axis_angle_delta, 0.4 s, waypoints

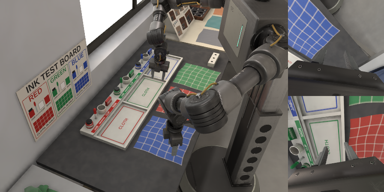R 420 -253 109, 4 -10 -99, -94 34 -7, 52. L 409 293 132, 0 0 -100, -8 100 0, 54. Base. Camera 579 1045 1075, -4 -76 -65, -100 6 0

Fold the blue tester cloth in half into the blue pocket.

right position: 0.3 14.2 -1.4; rotation: 0.58 0.19 -0.79 10.2; gripper: 4.9
left position: 2.6 -3.9 -3.8; rotation: 0.00 0.00 1.00 28.1; gripper: 5.0
base: 0.0 0.0 0.0
